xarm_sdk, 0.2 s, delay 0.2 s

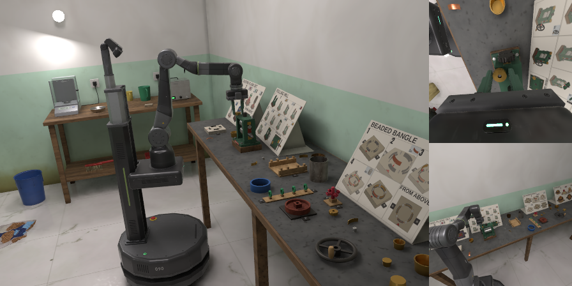R 509 -81 190, 0 0 -100, 99 12 0, 35. Base. Camera 347 -2071 688, 1 95 -32, 100 -4 -8
arm.set_servo_cartesian([508.9, -80.8, 190.3, 179.8, 0.0, 97.2])
arm.set_gripper_position(271)
base.move(0.0, 0.0, 0.0)

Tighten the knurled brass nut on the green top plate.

arm.set_servo_cartesian([508.6, -80.8, 190.9, 180.1, -0.1, 95.1])
arm.set_gripper_position(1)
base.move(0.1, 0.1, 0.0)
